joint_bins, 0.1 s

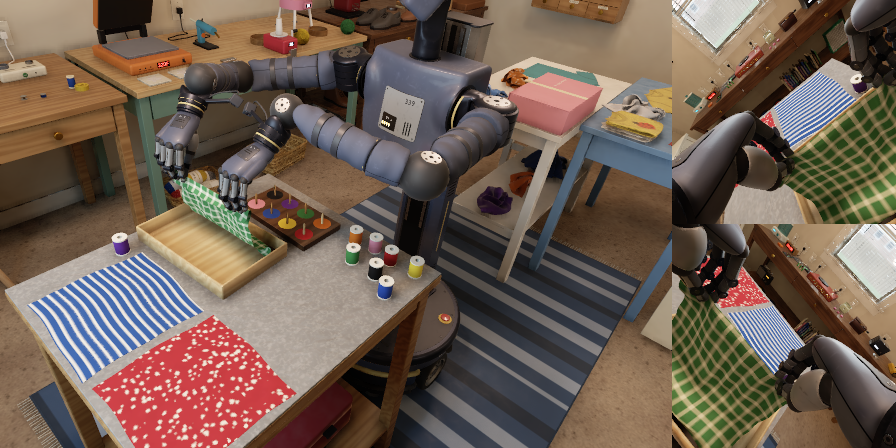R joints 74 50 -60 96 69 -65 16, 634 -214 945, 13 6 -99, 89 44 14, 0, tips 16 47 121, 22 59 125, 4 57 124, -13 54 122, -27 57 109. L joints 89 11 -81 88 44 -87 74, 616 -45 946, 15 0 -99, -99 1 -15, 0, tips 16 -43 122, 21 -56 125, 4 -55 125, -13 -51 122, -28 -53 110. Torso joints 573. Base. Camera 1101 669 1525, -61 -53 -59, -69 72 7

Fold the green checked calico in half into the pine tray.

127 125 127 122 127 131 125 0 128 128 128 128 128 128 128 128 128 128 128 128 128 128 128 126 127 127 123 126 132 126 0 128 128 128 128 128 128 128 128 128 128 128 128 128 128 128 128 128 128 128
